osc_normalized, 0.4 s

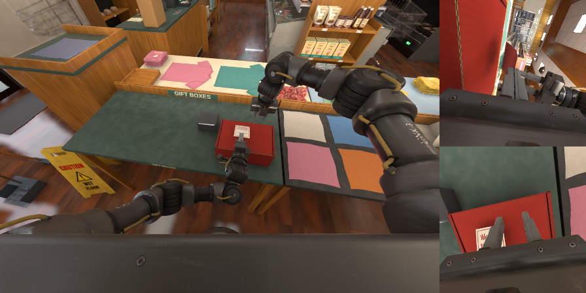R 679 -201 1006, 29 -5 -96, -18 -98 0, 35. L 576 -105 972, 98 -18 -9, 8 -2 100, 0. Base. Head 0 54. Camera 123 0 1521, 58 0 -81, 0 -100 0

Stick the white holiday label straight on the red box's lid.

[0.000, 0.000, 0.000, 0.000, 0.000, 0.000, 0.36, -0.015, -0.129, -0.022, 0.000, 0.000, 0.000, 1.00, 0.000, 0.000, 0.000, 0.000, 0.000]
